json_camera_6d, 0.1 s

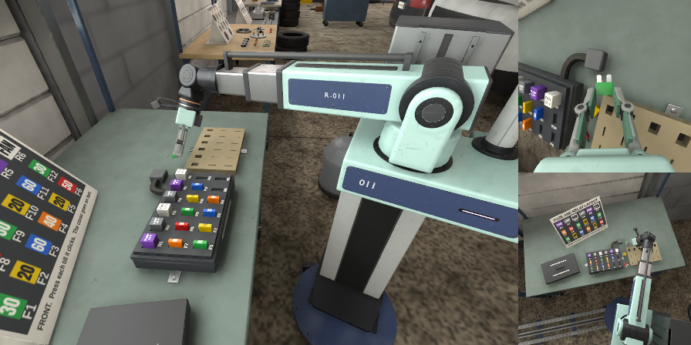R -255 -70 838, -29 93 22, -19 -28 94, 28. Base. Camera 537, 0 -79 -62
{"arm": {"position": [-0.255, -0.070, 0.838], "rotation": [-0.938, -0.226, -0.261, -0.193, -0.284, 0.939], "gripper": 0.028}, "base": [0.000, 0.000, 0.000]}

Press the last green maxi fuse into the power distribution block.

{"arm": {"position": [-0.230, -0.071, 0.801], "rotation": [-0.930, -0.227, 0.290, 0.290, 0.035, 0.956], "gripper": 0.024}, "base": [0.000, 0.000, 0.000]}
